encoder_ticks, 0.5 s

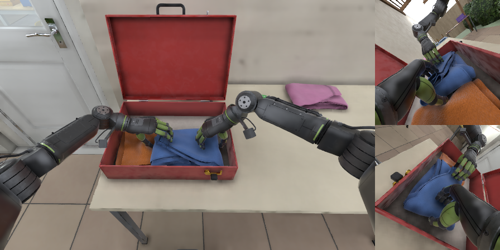R joints 67 33 -81 78 99 -61 -56, 503 -92 54, 0 -6 -100, -2 100 -6, 50, tips 15 15 124, 21 80 125, 4 81 125, -12 79 121, -27 81 109. L joints 52 34 -63 60 132 -66 -93, 517 103 55, -1 -50 -87, 1 87 -50, 73, tips 15 -2 124, 21 -89 125, 4 -90 125, -13 -90 121, -28 -91 109. Torso joints 427. Base. Head 0 48. Camera 103 0 614, 67 0 -74, 0 -100 0
2810,2422,1131,2934,3177,1355,1415,50,15,15,124,21,80,125,4,81,125,-12,79,121,-27,81,109,2642,2434,1326,2734,3545,1302,984,73,15,-2,124,21,-89,125,4,-90,125,-13,-90,121,-28,-91,109,427,0,0,2048,2049,2594

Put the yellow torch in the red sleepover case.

2817,2426,1134,2942,3178,1347,1421,48,15,14,124,21,78,125,4,79,125,-12,79,122,-27,81,109,2643,2443,1330,2739,3546,1295,987,71,15,-3,124,21,-89,125,4,-90,125,-12,-91,121,-28,-92,109,427,0,0,2048,2049,2593
